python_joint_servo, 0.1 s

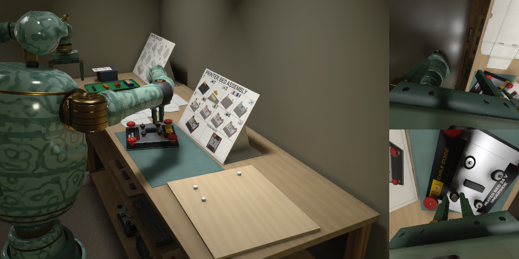R joints 97 9 -91 54 -125 104 -63, 624 -78 64, 0 1 -100, -97 24 0, 26. L joints 142 55 -118 108 148 -109 135, 463 286 239, 0 0 -100, 78 -62 0, 110. Torso joints 260. Base. Camera -618 -1026 720, 78 47 -41, 52 -85 1
right.servo_j([1.691, 0.162, -1.587, 0.946, -2.174, 1.813, -1.108])
right.gripper.move(0.026)
left.servo_j([2.483, 0.952, -2.065, 1.892, 2.591, -1.900, 2.349])
left.gripper.move(0.110)
torso.move(0.260)
base.move(0.000, 0.000, 0.000)

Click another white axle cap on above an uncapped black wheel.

right.servo_j([1.709, 0.186, -1.588, 0.989, -2.170, 1.830, -1.099])
left.servo_j([2.485, 0.952, -2.065, 1.893, 2.591, -1.900, 2.350])
